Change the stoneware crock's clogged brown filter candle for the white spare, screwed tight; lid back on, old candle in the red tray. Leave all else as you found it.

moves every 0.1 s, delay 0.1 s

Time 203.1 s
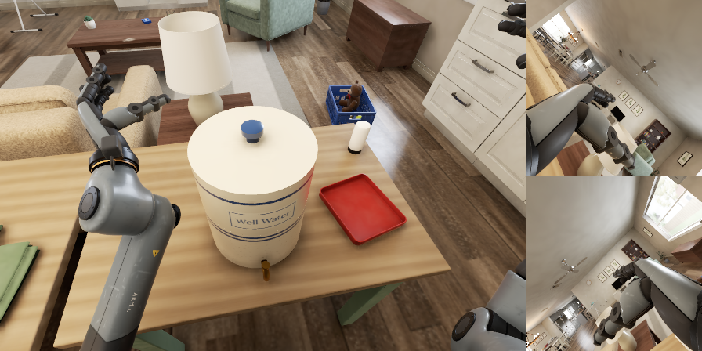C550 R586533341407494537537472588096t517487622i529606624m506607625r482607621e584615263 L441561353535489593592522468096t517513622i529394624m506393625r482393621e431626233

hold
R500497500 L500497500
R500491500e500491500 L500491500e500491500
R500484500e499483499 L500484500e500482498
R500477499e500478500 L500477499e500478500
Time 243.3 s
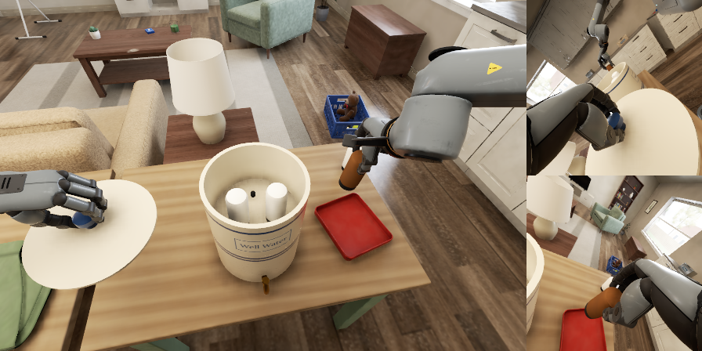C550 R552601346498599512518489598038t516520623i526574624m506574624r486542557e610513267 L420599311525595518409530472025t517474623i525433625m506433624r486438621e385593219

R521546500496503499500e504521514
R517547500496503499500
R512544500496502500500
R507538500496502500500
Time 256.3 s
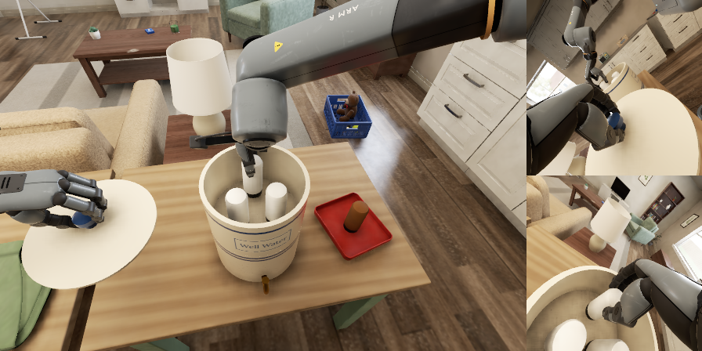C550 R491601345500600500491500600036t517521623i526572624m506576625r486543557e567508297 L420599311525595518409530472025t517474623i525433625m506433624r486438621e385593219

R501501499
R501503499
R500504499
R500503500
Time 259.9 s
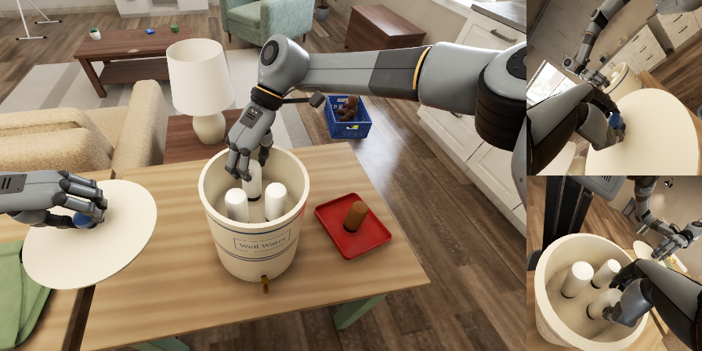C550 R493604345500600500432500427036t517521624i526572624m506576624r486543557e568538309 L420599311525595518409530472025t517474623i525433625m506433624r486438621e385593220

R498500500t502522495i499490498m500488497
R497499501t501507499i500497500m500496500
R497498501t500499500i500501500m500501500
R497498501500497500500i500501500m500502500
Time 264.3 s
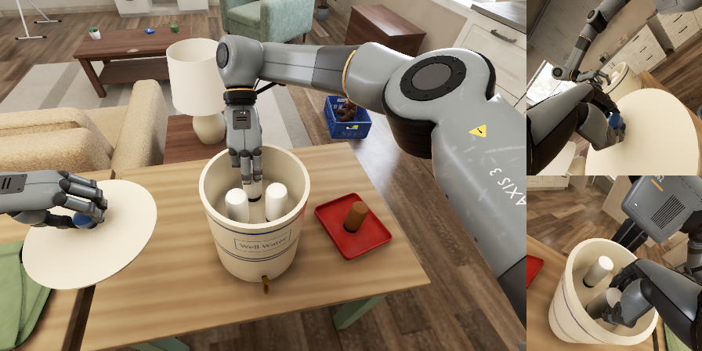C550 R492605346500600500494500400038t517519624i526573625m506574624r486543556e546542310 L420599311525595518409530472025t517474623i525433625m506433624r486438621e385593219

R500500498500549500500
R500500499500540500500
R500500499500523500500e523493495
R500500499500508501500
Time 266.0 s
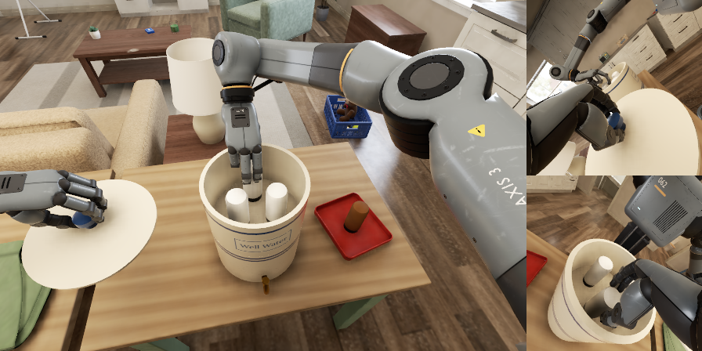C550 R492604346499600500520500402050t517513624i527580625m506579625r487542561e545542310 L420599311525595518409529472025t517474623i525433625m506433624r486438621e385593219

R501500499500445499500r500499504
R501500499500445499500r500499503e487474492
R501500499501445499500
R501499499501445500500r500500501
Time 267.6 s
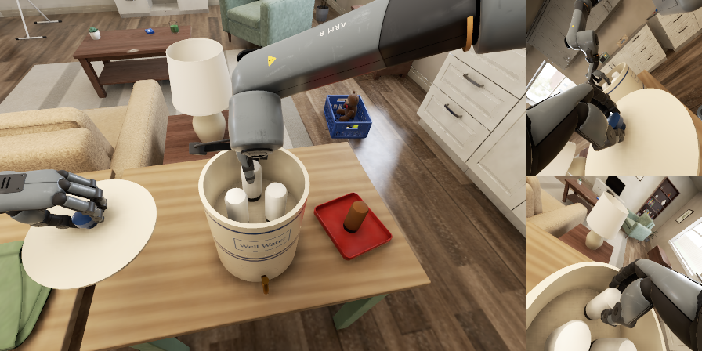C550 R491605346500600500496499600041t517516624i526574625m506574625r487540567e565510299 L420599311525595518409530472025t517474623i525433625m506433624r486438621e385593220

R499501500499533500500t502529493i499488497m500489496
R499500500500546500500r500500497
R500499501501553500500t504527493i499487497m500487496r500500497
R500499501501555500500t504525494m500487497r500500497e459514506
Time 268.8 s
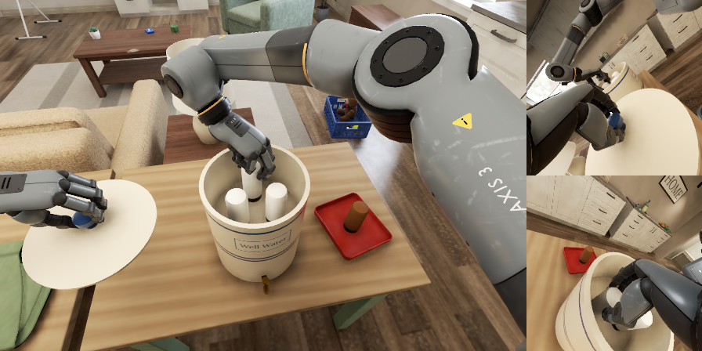C550 R492605346500600500583500445038t517520623i526574625m506574624r487541557e534534307 L420599311525595518409529472025t517474623i525433625m506433624r486438621e385593219

R501499498500555500500r500501499
R501499498500555500500t501515498m500491498e525510507
R501499498501554500500
R501500498501555500500t501516497i499491499
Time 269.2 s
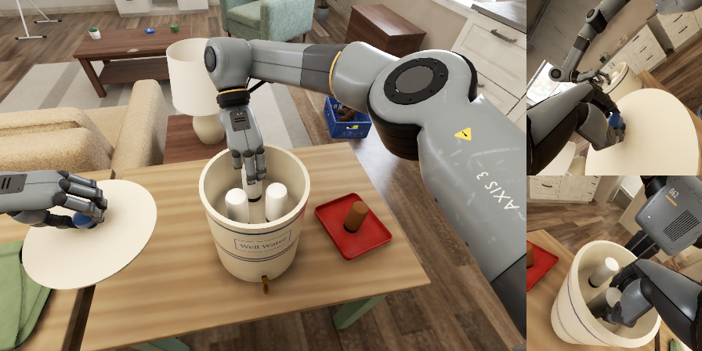C550 R492605346500600500515500401038t518519624i526574624m506574624r486542556e541542309 L420599311525595518409530472025t517474623i525433625m506433624r486438621e385593219

R501500499500554501500
R501500499500548501500
R501500499500540500500t501515497i499492499m500493498
R501500499500524500500
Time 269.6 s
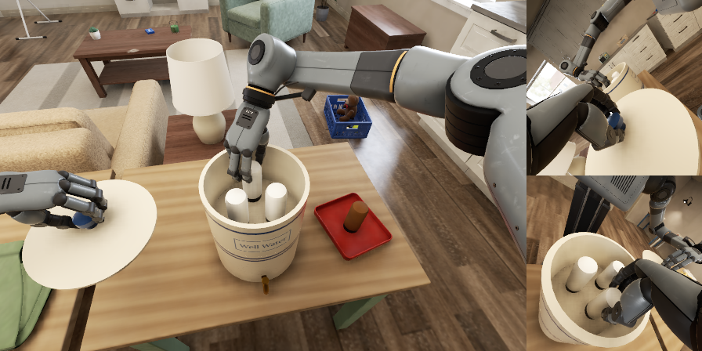C550 R492605346500600500442500418038t518519624i526573625m506574625r486543556e562541310 L420599311525595518409530472025t517474623i525433625m506433624r486438621e385593219

Rt501513497i499493498
Rt501512498i500494499
Rm500494499
Rt502514498i499493499
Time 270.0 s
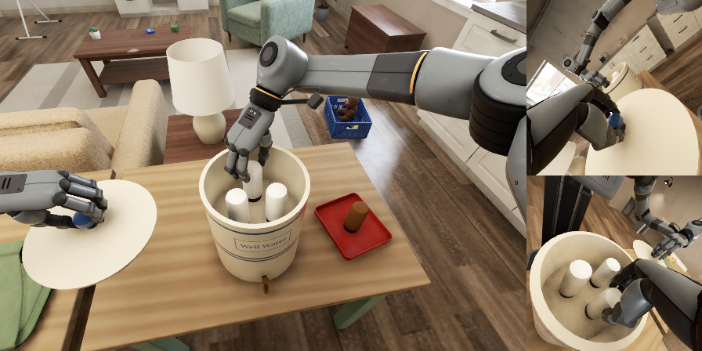C550 R492605345500600500432500427039t517518624i526573625m506574625r486543556e569540309 L420599311525595518409530472025t517474623i525433625m506433624r486438621e385593219

Rt502515497m500493498
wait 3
R501499500t501507499i500496499m500496499
R500497500t500500501i500499500m500499500
R500496500t500499500i500501500m500501500
R499496500500498500500t500499500i500502500m500502500
R499497500500484500500t500498500i500502500m500502500
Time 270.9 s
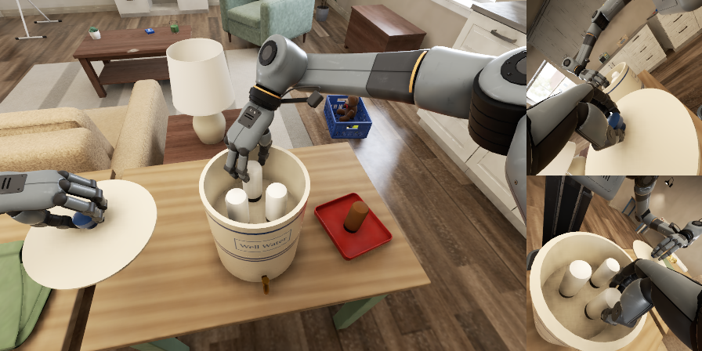C550 R492604346500600500432500426042t517517624i526575625m506575625r486543556e568540309 L420599311525595518409530472025t517474623i525433625m506433624r486438621e385593219

R500499499500467500500t500497500i500502500m500503500
R500500500500455500500t500496500i500503500m500503500
R499500500500448500500t500498500i500504500r500499503
R499499499500445500500i500502500r500499505
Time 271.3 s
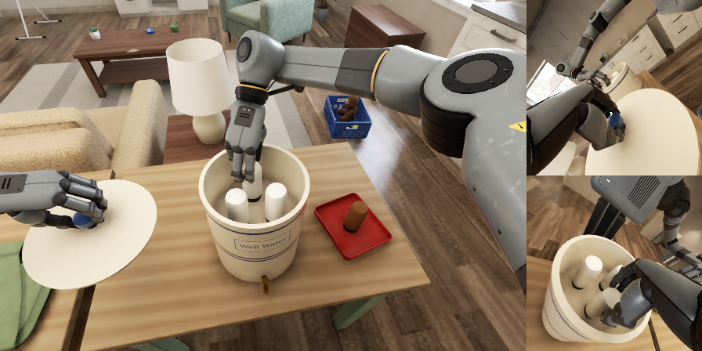C550 R492604346499600500479500402048t517514624i526578625m506578625r486542556e556542310 L420599311525595518409529472025t517474623i525433625m506433624r486438621e385593219

R500499498500445499500i500501500m500501500r500499505
R501499498500445499500r500499506e466486492
R501499499500445499500r500499505
R501499499500445499500r500499505
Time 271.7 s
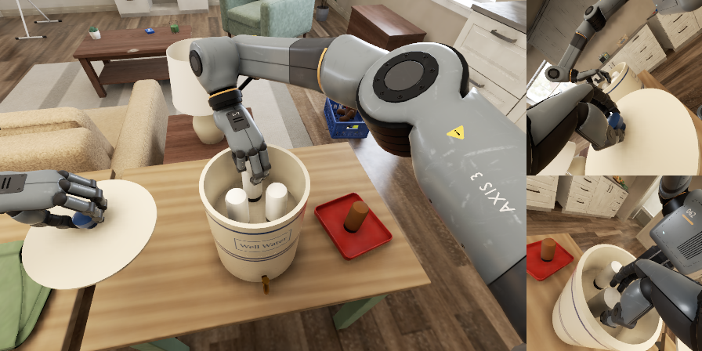C550 R492604346499600500558500419050t517514624i527579625m506580625r487541563e538540308 L420599311525595518409530472025t517474623i525433625m506433624r486438621e385593219

R500500499500445500500
R501499500500446500500
R501499500501446500500
R501499499500446500500
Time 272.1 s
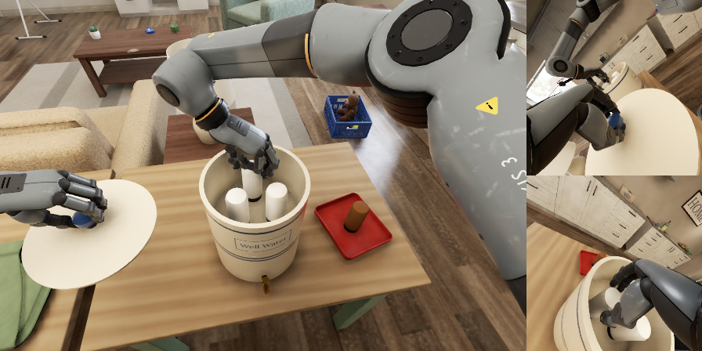C550 R492604346500600500599500489050t517514624i527579625m506580625r487540567e536528305 L420599311525595518409530472025t517474623i525433625m506433624r486438621e385593219

R501500499500446500500
R501500500500446500500
R501500499500446500500e530476492
R501500499500446500500
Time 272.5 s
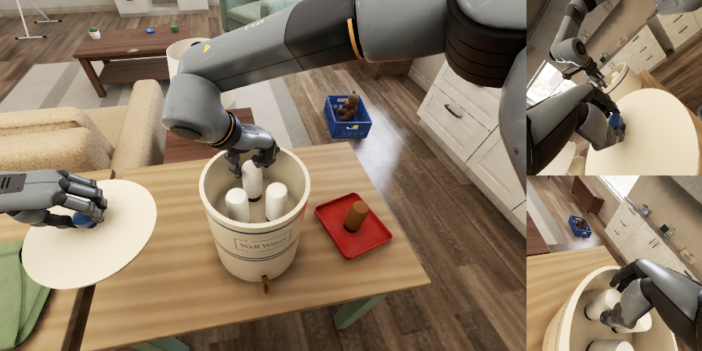C550 R492604346500600500575500566050t517514624i527579625m506580625r487540567e545516303 L420599311525595518409530472025t517474623i525433625m506433624r486438621e385593219

R501501499500447500500t500503500i500497500m500497500
R500502499499452500500t500505500i500495500m500495500
R500502499499461500500i499495500m500495500
R500501499500477500500t499500500i499494500m500495500
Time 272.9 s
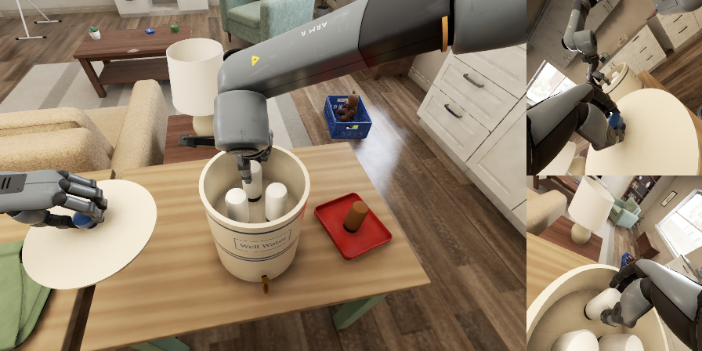C550 R491605346500600500509500600044t517516624i526576625m506576625r487540567e561511300 L420599311525595518409530472025t517474623i525433625m506433624r486438621e385593220

R499501500500495500500t500504499i500498499m500499499
R499501500500516501500t500516497i500494498m500495498r500500498
R499501500500534501500t502527494i499489498m500491497r500500497e469499504
R499500501500546500500t503528493i499488498m500489497
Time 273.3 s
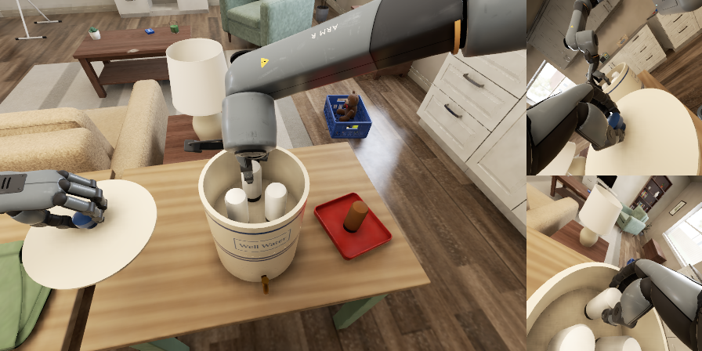C550 R491605346500600500512500599039t516518623i526574624m506574624r487540566e564511300 L420599311525595518409529472025t517474623i525433625m506433624r486438621e385593219

R500499501500553500500i499487498m500487497r500500497
R500500501500555500500t504525494r500500497
R500500501500556500500t505523495i499488498m500488497r500500497
R501499500500555500500t505520496i499490498m500491498r500500497
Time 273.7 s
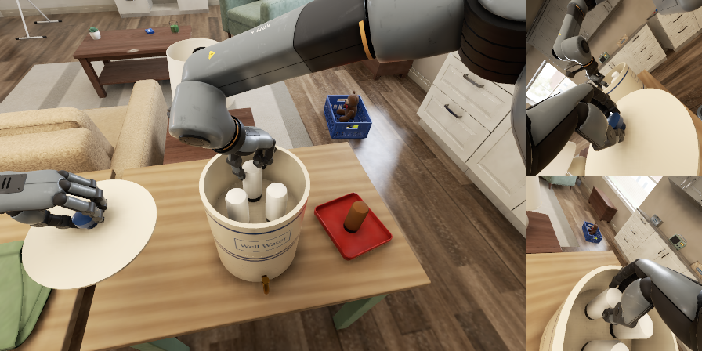C550 R492605346500600500579500562038t515519623i526573625m506574624r487540562e547515302 L420599311525595518409529472025t517474623i525433625m506433624r486438621e385593219

R500499500500556500500t505518497i499492499m500492498r500500497
R500500500500556500500t503516497i499493498m500493498
R501500500501555500500t503514497m500493498r500501498
R501500500501555500500t502512498i499493499m500494499
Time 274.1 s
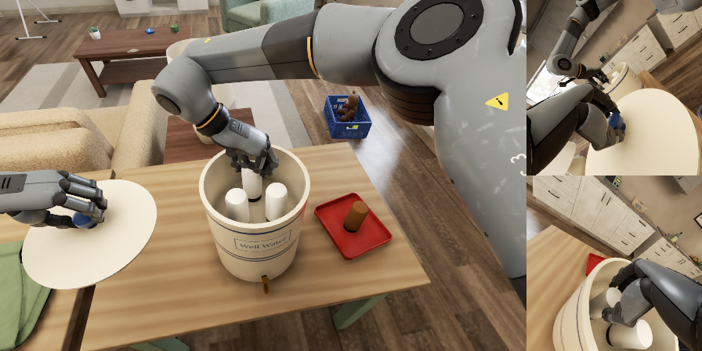C550 R492605346500600500599500483038t517519624i526574625m506574625r487540559e537528306 L420599311525595518409529472025t517474623i525433625m506433624r486438621e385593219

R501499500500556500500m500493498r500501499
R501499499500556501500t502514498i499491499m500492498r500501499e506523506
R501500499500555501500t502514497r500501499
R502500499500555500500r500501499
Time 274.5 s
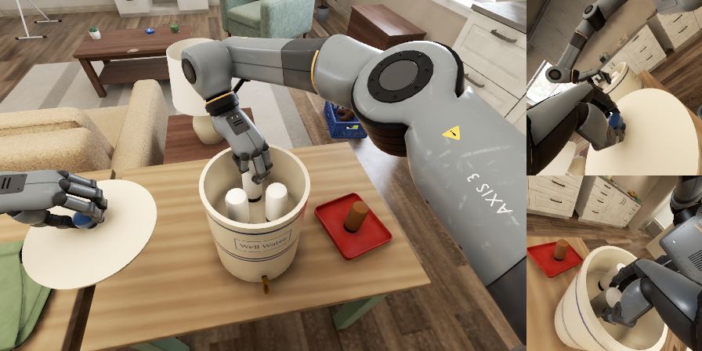C550 R492606346500600500554500416039t517519624i526574625m506574625r487542557e536540308 L420599311525595518409530472025t517474623i525433625m506433624r486438621e385593219

R502500499500555500500i499492498r500501499
R501500499500555501500
R501500499500554501500
R502500499500549500500t502516497i499492499e550491496
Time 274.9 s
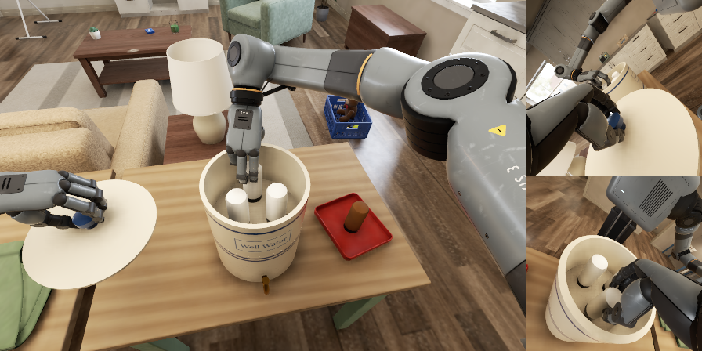C550 R492606346500600500475500403038t518519623i526574624m506573624r486543556e551543311 L420599311525595518409530472025t517474623i525433625m506433624r486438621e385593219

R501500499500541500500t502518497i499491499m500492498
R501500499500524501500
R501500499500509501500
R501500499t503517497
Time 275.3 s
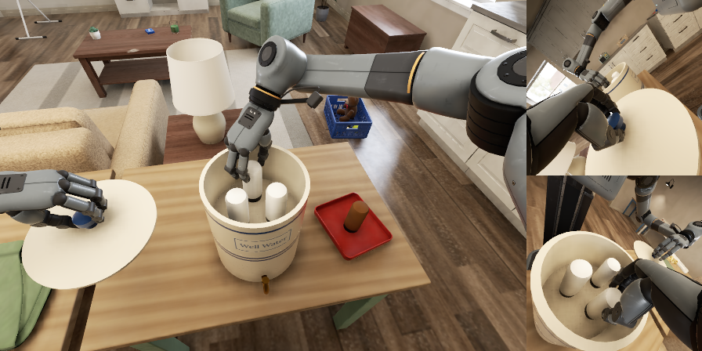C550 R492605346500600500432500427038t517519624i526573625m506574624r486543556e568540309 L420599311525595518409530472025t517474623i525433625m506433624r486438621e385593220

Rt503516497i499492498
Rt502512498i499494499m500495499
R501499499t500504500i500498500m500498500
R501497499t499500500i500501500m500501500
R501496499t500499500i500501500m500501500
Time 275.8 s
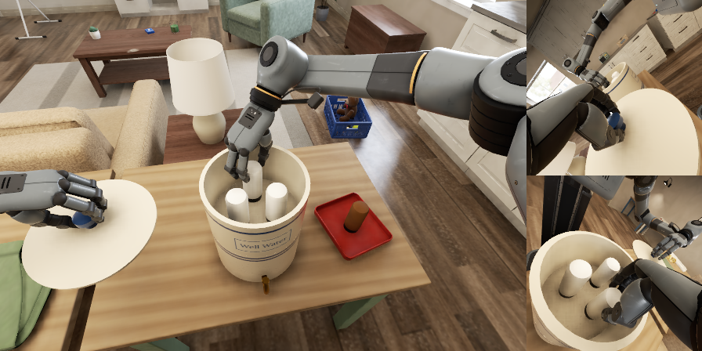C550 R492605345500600499432499427039t517518624i526574625m506574625r486543556e569540309 L420599311525595518409530472025t517474623i525433625m506433624r486438621e385593219

R500496500501497500500t500499500i500502500m500502500
R500497500501483500500t500498500i500502500m500502500
R500499499500467500500t500496500i500505500m500504500r500499502
R500500500500455500500t500497500m500504500r500499505
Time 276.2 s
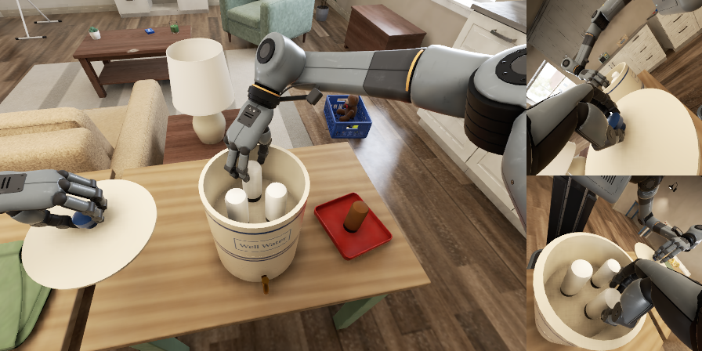C550 R492604346500600500440500420043t517517624i526576625m506576625r486543556e565540309 L420599311525595518409529472025t517474623i525433625m506433624r486438621e385593220

R499500500500448500500i500502500m500502500r500497506
R499499499500446499500r500498507
R500499498500445499500r500499505
R500499498500445499500r500500504
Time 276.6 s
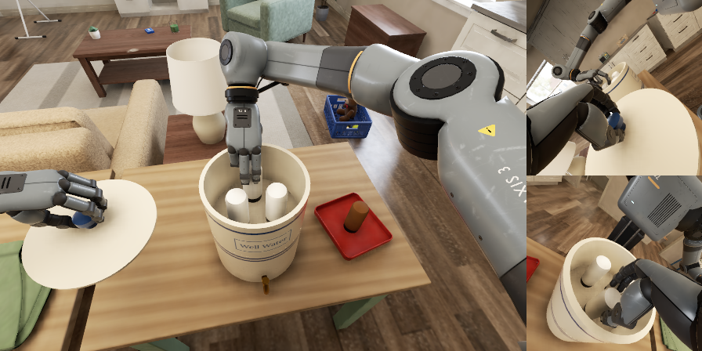C550 R492604346499600500510500401050t517514624i527580625m506580625r487540562e545543310 L420599311525595518409529472025t517474623i525433625m506433624r486438621e385593219

R500499499500445499500
R501499500501445500500
R501500500501445500500e496468493
R501499500500446499500
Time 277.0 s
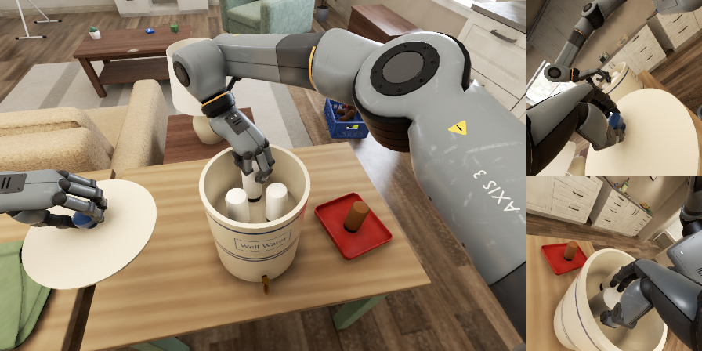C550 R492604345499600500581500441050t517514624i527579625m506580625r487540566e536536307 L420599311525595518409530472025t517474623i525433625m506433624r486438621e385593219

R501499499500446499500
R500499499500446500500
R501500500500446500500
R501500500500446500500
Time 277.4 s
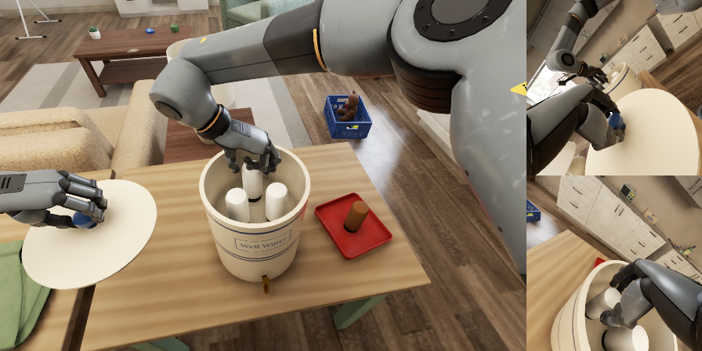C550 R492604346500600500598500520050t517514624i526579625m506580625r487540566e540522304 L420599311525595518409530472025t517474623i525433625m506433624r486438621e385593219

R501500499499446500500
R501500499499446500500
R501501499500447500500t500503500i500497500m500497500e539487492
R501501499500453500500t500509500i499491500m500494500
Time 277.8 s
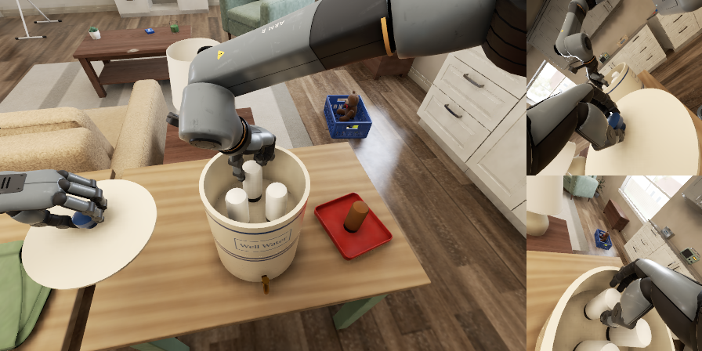C550 R492605346500600500551500586050t517514624i526579625m506580625r487540566e554513301 L420599311525595518409530472025t517474623i525433625m506433624r486438621e385593220

R501502499500461500500t500511500i499494500
R500502500500477500500t500500499i499494500m500494500
R499502500500495500500t500501499i500497499m500499499
R499502500499516501500t500514497i499491498m500494498r500500499
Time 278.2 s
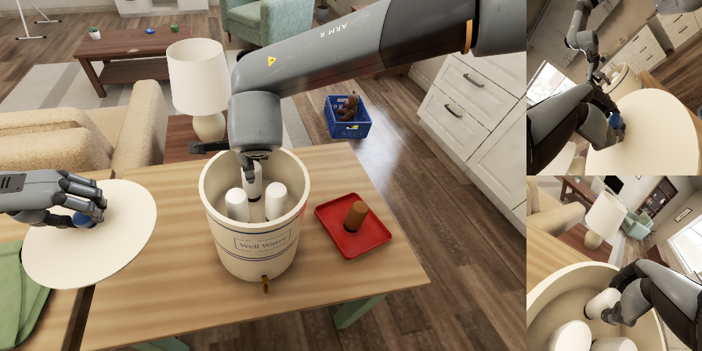C550 R491605346500600501496499600041t517517624i526574625m506575625r487540566e566511299 L420599311525595518409530472025t517474623i525433625m506433624r486438621e385593220

R499501500499534501500t502527494i499487497m500490496r500500497
R500501500500546500500t504535490i499483496m500485495
R501500500500553500500r500500497e456508506
R501500500500555500500m500484495r500500497
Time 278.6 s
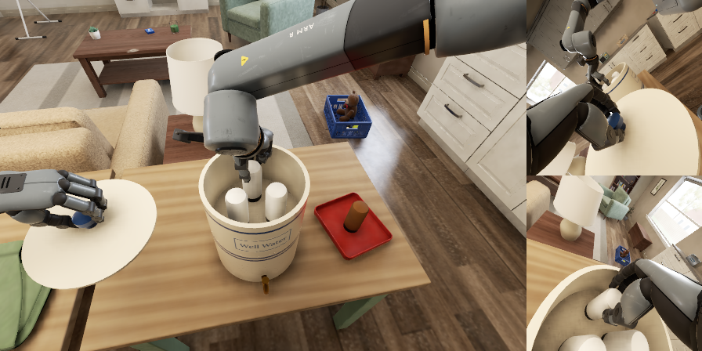C550 R491605346500600500538500593038t516519623i526572625m506574624r487540564e557513301 L420599311525595518409530472025t517474623i525433625m506433624r486438621e385593220

R501500500500556500500r500500497
R501500499500556500500t505532491m500485495r500500497
R501500499500555500500t505530491i499484496r500500497
R501500499500555500500t505529492i499485496m500486496
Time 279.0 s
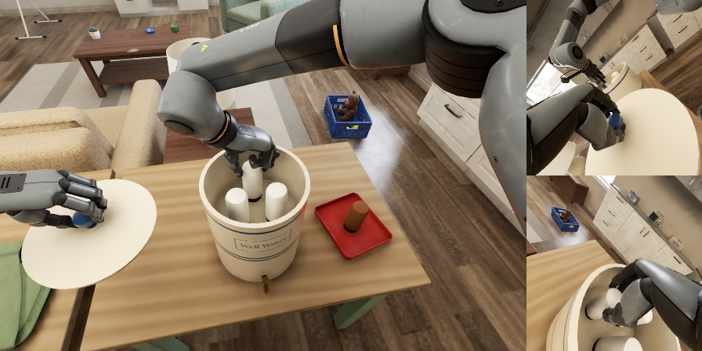C550 R492605346500600500594500534038t516519623i526572625m506574624r487540561e541521304 L420599311525595518409529472025t517474623i525433625m506433624r486438621e385593219

R501499499500555500500t504527493i499485497m500487496r500501498
R501499498500554500500i499486497
R501499498500554500500t504526494r500501499
R501499498500554500500t504525494r500501499
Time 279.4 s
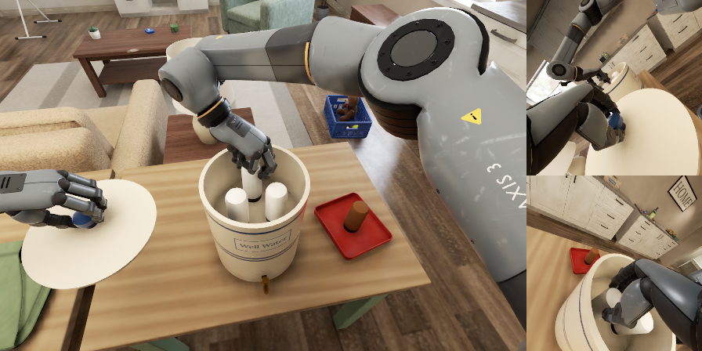C550 R492605346500600500588500453038t517519623i526573625m506574624r487541558e535534307 L420599311525595518409529472025t517474623i525433625m506433624r486438621e385593219

R501499498501554500500r500501499
R501500498501555500500
R501500499500555500500t502525494m500488497r500501499e537504505
R502500499500554500500
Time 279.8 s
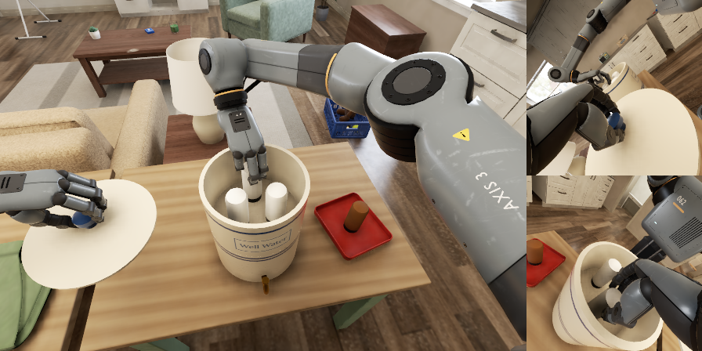C550 R492605346500600500525500403038t518519624i526573625m506573624r487542557e542543310 L420599311525595518409530472025t517474623i525433625m506433624r486438621e385593219

R502500498500553500500
R501500499500548500500
R500500499501541500500t508525494i499488497
R500500499501525500500
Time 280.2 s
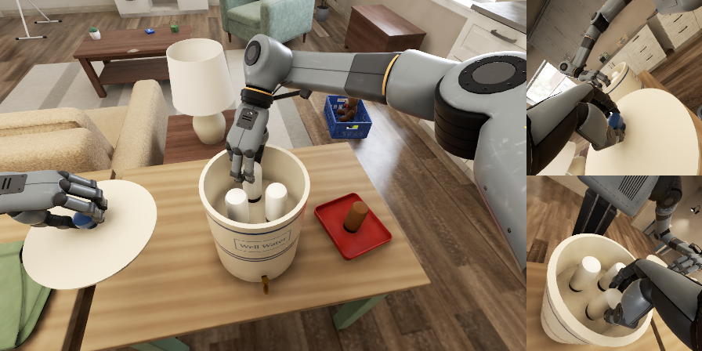C550 R493606345500600499450500414037t512519623i526572625m506574625r486543556e562543310 L420599311525595518409530472025t517474623i525433625m506433624r486438621e385593219

Rt514524495
Ri499489498
Rt516523495i499490498m500488496
Rt511518497i499492498m500491497
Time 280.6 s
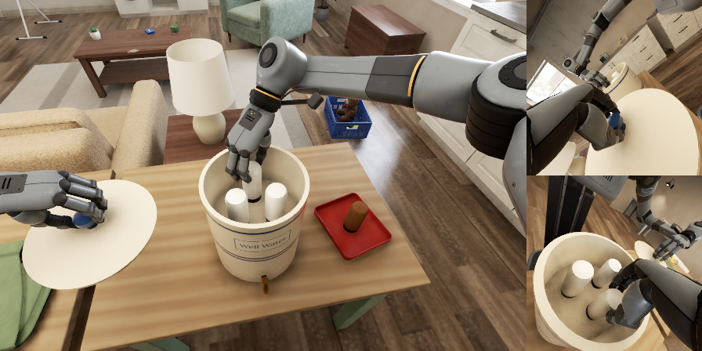C550 R493605345500600500433500426037t509519623i526571624m506574625r486543556e568542309 L420599311525595518409530472025t517474623i525433625m506433624r486438621e385593219

R500499500t504506499i500497499m500497499
R500498500t499500500i500501500m500501500
R500497501t499499500i500501500m500501500
R500496501t499499500i500501500m500502500
R500496500t500498500i500501500m500502500
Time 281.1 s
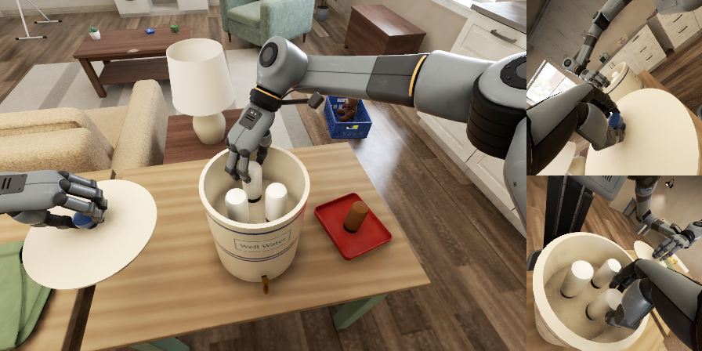C550 R493605345500600500433500426042t509517623i526574625m506576625r486543556e569541309 L420599311525595518409530472025t517474623i525433625m506433624r486438621e385593219

R501496499500501500500t501495500i500505500m500505500r500499502 L501497499
R501492499501502501500t504496501i501506500m500503500r500499505 L504493501
R501485499501504501500t506498501i500504500m500501500r500498507 L509486502500500499500e498501508
R503474499502508501500r500498506 L517475504
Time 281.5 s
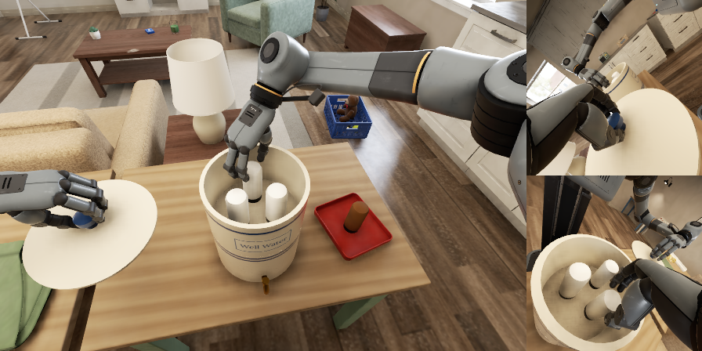C550 R493603345500600500431500428049t510513623i526578625m506580625r487542558e570540308 L421598311525595518409530472025t517474623i525433625m506433624r486438621e385593220

R507465497504512501500t504499500i500502500m500502500r500499505 L524467507500500498500
R519465494505515502500t502493500i501508500m500508500r500500504 L533465510500500498500
R533473490504516502500 L540467512500500498500
R545483488504516502500e550484468 L546475513
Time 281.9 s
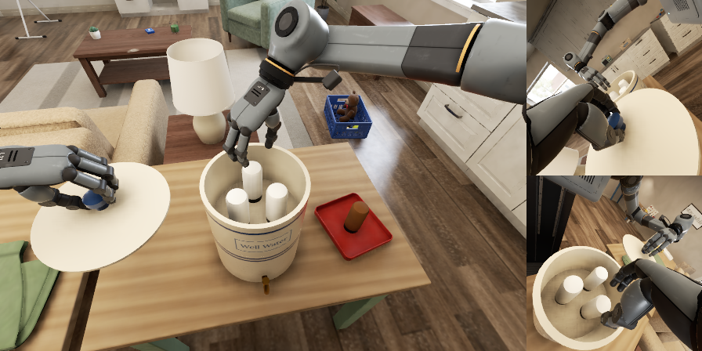C550 R497589344499600506420502441054t516511624i527582625m506583625r487540565e581532303 L431587315528594517409532472025t517474623i525433625m506433624r486438621e382590228

R551491487504515502500e551487461 L550485515500500499500
R552495486504515502500 L551493516
R552495485504515502500 L551498516
R551495485504515502500 L551500515e499486540
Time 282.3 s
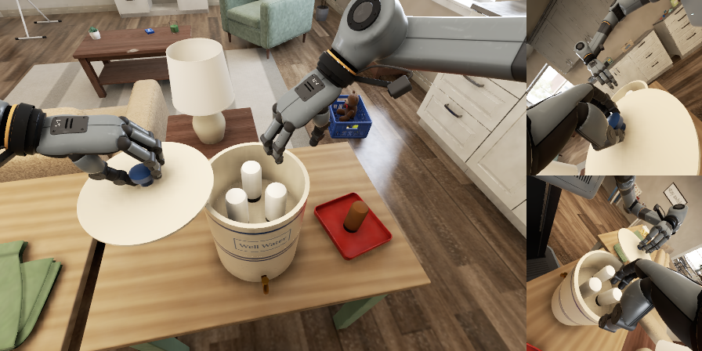C550 R517584339498599513408503462065t516506624i527587625m506588625r487540567e602526287 L452580321529594517410532472025t517474623i525433625m506433624r486438621e376583243

R552495486504516502500 L552500515e503487545
R552495486504516502500 L552500516e508489548
R551495486504515501500 L551502516e514494549
R547495487503513501500 L548505514
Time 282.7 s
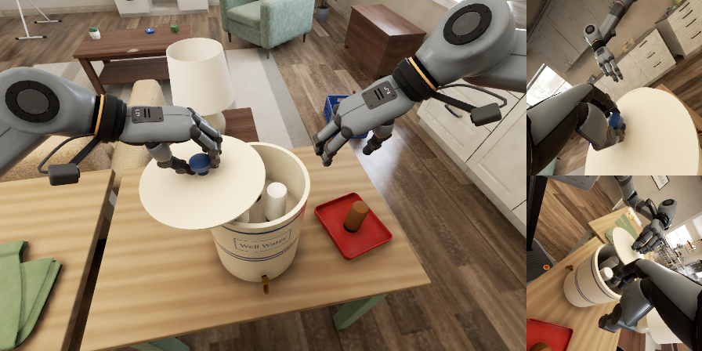C550 R539582333498598521401502485065t516506624i527587625m506588625r487540567e618526263 L475581328529594517410532472025t517474623i525433625m506433624r486438621e378577263

R541496489503512501500 L541507512501500500500
R529497492502509501500 L530505509
R517497494501505501500 L518502505
R507498497500502500500 L507500502
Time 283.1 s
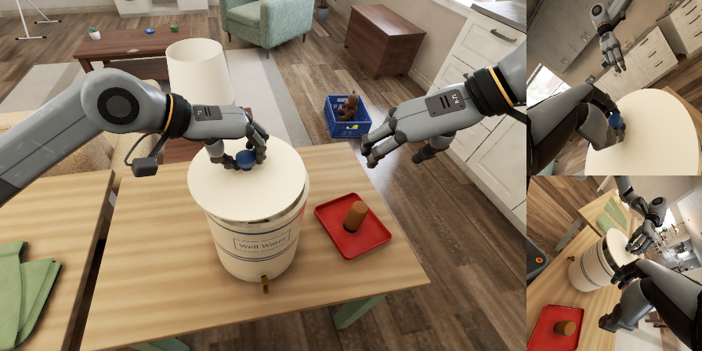C550 R557580329501597526400500503065t516506624i527587625m506588625r487540567e622528244 L492585334528594517410532472025t517474623i525433625m506433624r486438621e385577280

R501499499500501499500
L499498500
hold
hold
